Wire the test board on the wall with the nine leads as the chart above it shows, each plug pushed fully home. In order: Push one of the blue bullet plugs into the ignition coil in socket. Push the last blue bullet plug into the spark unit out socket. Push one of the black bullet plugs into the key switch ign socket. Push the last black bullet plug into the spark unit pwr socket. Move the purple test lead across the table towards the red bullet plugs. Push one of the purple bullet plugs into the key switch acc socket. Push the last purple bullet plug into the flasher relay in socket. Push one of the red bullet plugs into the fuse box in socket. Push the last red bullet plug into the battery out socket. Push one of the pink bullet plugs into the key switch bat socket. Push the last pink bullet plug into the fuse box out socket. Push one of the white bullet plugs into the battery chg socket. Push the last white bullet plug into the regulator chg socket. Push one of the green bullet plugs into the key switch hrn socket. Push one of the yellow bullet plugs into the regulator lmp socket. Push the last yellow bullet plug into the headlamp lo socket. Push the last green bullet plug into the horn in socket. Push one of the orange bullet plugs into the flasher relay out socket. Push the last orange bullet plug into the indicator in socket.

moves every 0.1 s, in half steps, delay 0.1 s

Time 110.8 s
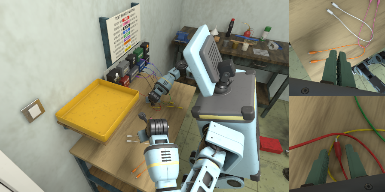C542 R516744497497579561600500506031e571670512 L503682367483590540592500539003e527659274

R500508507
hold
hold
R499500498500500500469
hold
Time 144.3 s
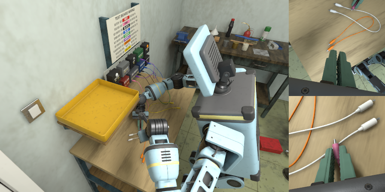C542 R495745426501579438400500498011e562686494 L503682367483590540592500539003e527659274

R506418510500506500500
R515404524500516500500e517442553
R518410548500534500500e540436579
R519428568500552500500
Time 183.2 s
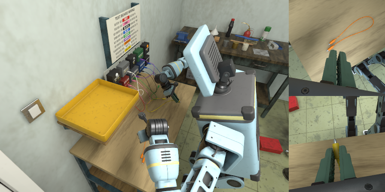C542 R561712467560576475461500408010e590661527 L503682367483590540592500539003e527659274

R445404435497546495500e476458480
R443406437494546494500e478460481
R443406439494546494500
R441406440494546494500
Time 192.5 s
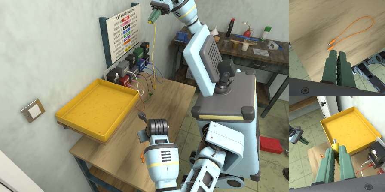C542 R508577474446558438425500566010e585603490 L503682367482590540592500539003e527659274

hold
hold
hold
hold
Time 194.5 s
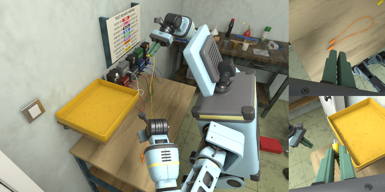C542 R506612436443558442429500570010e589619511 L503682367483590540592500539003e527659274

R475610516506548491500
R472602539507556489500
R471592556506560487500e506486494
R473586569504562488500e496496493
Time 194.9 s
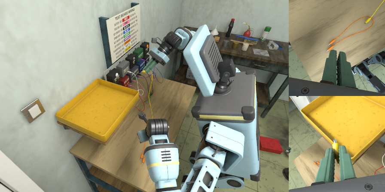C542 R500635441431565468458500591010e592616512 L503682367482590540592500539003e527659274

R474586578503560486500e491500494
R475582587501556487500e490500492
R475576592500554488500
R476574596500550488500
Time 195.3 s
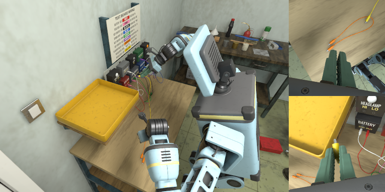C542 R495650456429571496495500600010e590616511 L503682367482590540592500539003e527659274

R475572599500546488500
R474568601499542491500
R472564598497536492500e485526507
R464556589497528495500e479526501
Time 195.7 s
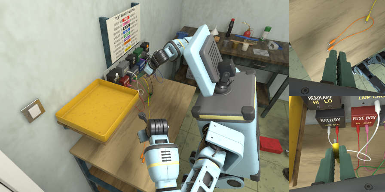C542 R489668479439576521532500595010e586622512 L503682367482590540592500539003e527659274

R457546574498520497500
R454532551502510499500
R459518528
R476506511
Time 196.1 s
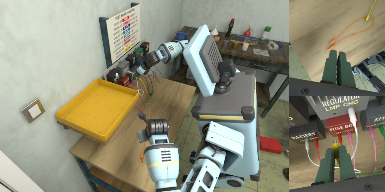C542 R480677493444578528544500590010e580628511 L503682367482590540592500539003e527659274

R494500502500500500500
hold
hold
hold
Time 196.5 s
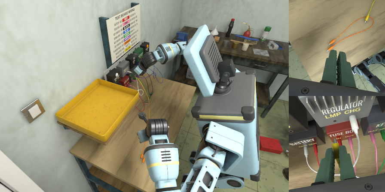C542 R478677494444578528544499590010e580629511 L503682367482590540592500539003e527659274

R498500501
R493500507
R485500514
R480500517499500498500
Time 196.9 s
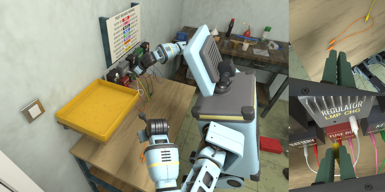C542 R478677494444578528544499590010e579629510 L503682367482590540592500539003e527659274

R478500518
R481500515
R482498509
R484498505e491498489
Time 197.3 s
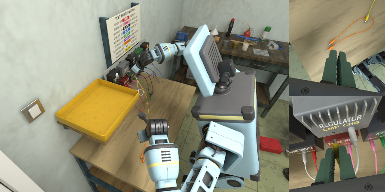C542 R473677498445579527544500590010e576631509 L503682367482590540592500539003e527659274

R487500506
R486500509501500502500
R484502508
R482500509502500503500
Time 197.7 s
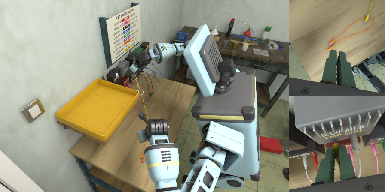C542 R471677499444578527544500590010e575631508 L503682367482590540592500539003e527659274

R479500511502500506500
R475500513502500506500
R475500513503500505500
R474500514
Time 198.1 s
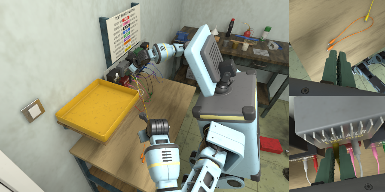C542 R469677500444578527544500590010e573633506 L503681367482590541592500539003e527659274

R475500513
R483500511502500506500
R492500505499500503500
R495500503
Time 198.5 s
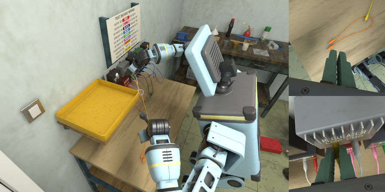C542 R469677500444578528544499590010e573633506 L503681367482590541592500539003e527659274

R495500503
R495500503501500502500
hold
hold
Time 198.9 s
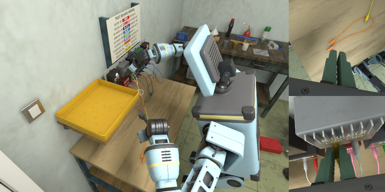C542 R469677500444579527544500590010e574633507 L503682367482590540592500539003e527659274

hold
hold
hold
hold
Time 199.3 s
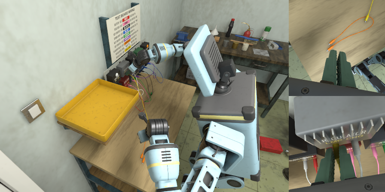C542 R469677500444579527544500590010e574633507 L503682367482590540592500539003e527659274

R497500502
hold
R497500502500500500512
hold
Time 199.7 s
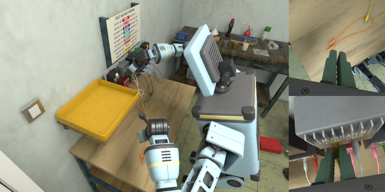C542 R469677500444579527544500590010e574633507 L503682367482590540592500539003e527659274

hold
hold
R503496498
R520484490
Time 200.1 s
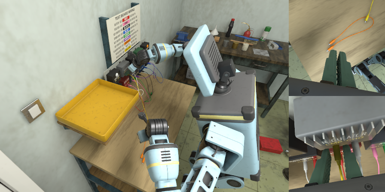C542 R468677500444579527544500590022e573633507 L503682367483590540592500539003e527659274

R537474476500496500500e530470514
R547476451498478501500
R546492423500458500509
R534514412500440500500
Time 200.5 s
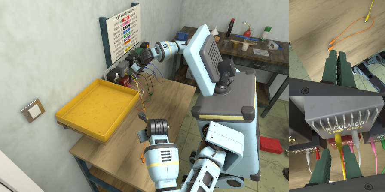C542 R476673493441578521534500594022e581628512 L503682367482590541592500539003e527659274

R522528408500430500500e515526528
R520538409500426500500e509536525
R526538410500426500500e504538521
R538540414499426498500
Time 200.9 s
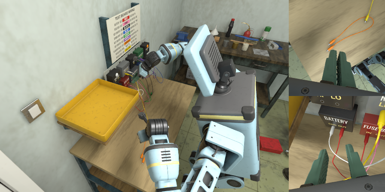C542 R481677476438578494490499600031e583633516 L503682367483590540592500539003e527659274

R547536418500426500500
R555542423500426500500
R559538429500428500500
R564538433500426500500e492548505
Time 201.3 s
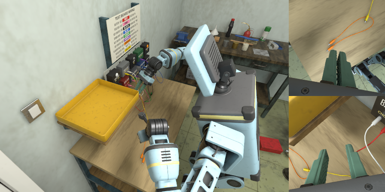C542 R492687456453578460435500576031e583647521 L503682367483590540592500539003e527659274

R565538438500426500500
R562538444502426499500
R555542453502424499500
R545550459500424500500e464546473
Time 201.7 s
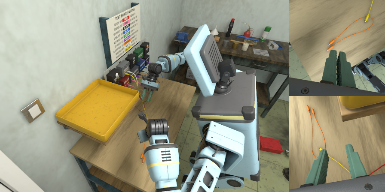C542 R504694445477579443407500537031e581654520 L503682367482590540592500539003e527658274

R536564463500428500500e459544465
R523588469500442500500e458552460
R512612474502458499500e465562460
R504618481503476501500e479562471
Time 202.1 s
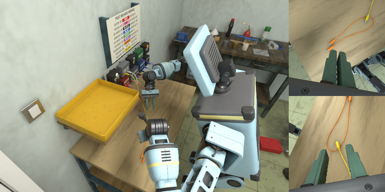C542 R512711436511578439401501484031e571668511 L503682367482590540592500539003e527659274

R501610487501492502500e493558481
R503590493e500546488
R502564496e500530493
R501536497
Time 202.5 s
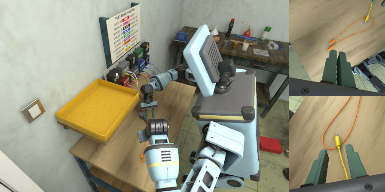C542 R513732433515579440403501477031e569678508 L503682367482590540592500539003e527659274

hold
hold
R500500500
R502502499503500501488
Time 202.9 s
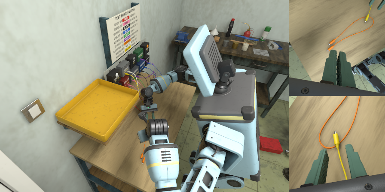C542 R513735433514579440403500477031e569679508 L503682367482590540592500539003e527659274

R502508492509500504500
R505516482518502505500
R509528473519502504500
R509534469514502503500
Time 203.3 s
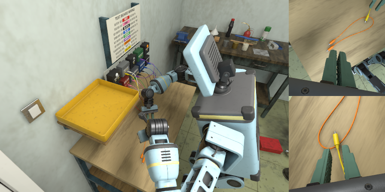C542 R514736431512583445403500478019e568677507 L503682367482590540592500539003e527659274

R506534472
R505530482503500501500
R504522488
R502516492
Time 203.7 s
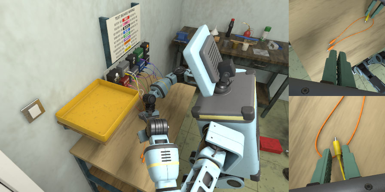C542 R515744425511586451402500478019e566680503 L503682367483590540592500539003e527659274

R500510496
hold
hold
hold
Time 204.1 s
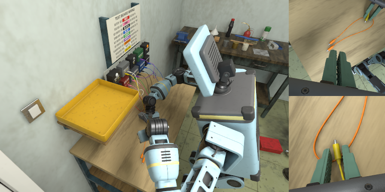C542 R515746424511587451402500478019e565680502 L503682367482590540592500539003e527659274

R500500500500500500481
hold
hold
hold
